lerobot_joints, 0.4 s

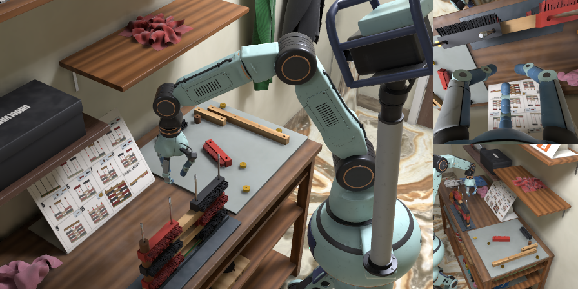R joints -3 18 93 0 61 -17, 491 29 269, 0 1 -100, 94 35 0, 37, tips 0 -26 147, 23 13 146, -23 13 147. Torso joints 285. Base. Camera 220 1181 1289, 10 -78 -61, -99 -12 -1
{"j1.pos": -3.1, "j2.pos": 17.9, "j3.pos": 93.5, "j4.pos": 0.4, "j5.pos": 61.5, "j6.pos": -17.3, "grip.pos": 26, "thumb_x.pos": 0.0, "thumb_y.pos": -26.5, "thumb_z.pos": 146.6, "index_x.pos": 23.1, "index_y.pos": 13.0, "index_z.pos": 146.5, "middle_x.pos": -22.8, "middle_y.pos": 12.9, "middle_z.pos": 146.8, "t1.pos": 284.7, "forward.pos": 0.0, "left.pos": 0.0, "turn_left.pos": 0.0}

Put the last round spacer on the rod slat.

{"j1.pos": 9.0, "j2.pos": 19.5, "j3.pos": 100.7, "j4.pos": 1.7, "j5.pos": 52.3, "j6.pos": -25.0, "grip.pos": 26, "thumb_x.pos": 0.0, "thumb_y.pos": -26.6, "thumb_z.pos": 146.6, "index_x.pos": 23.5, "index_y.pos": 12.9, "index_z.pos": 146.6, "middle_x.pos": -23.8, "middle_y.pos": 13.2, "middle_z.pos": 146.9, "t1.pos": 284.7, "forward.pos": 0.0, "left.pos": 0.0, "turn_left.pos": 0.0}
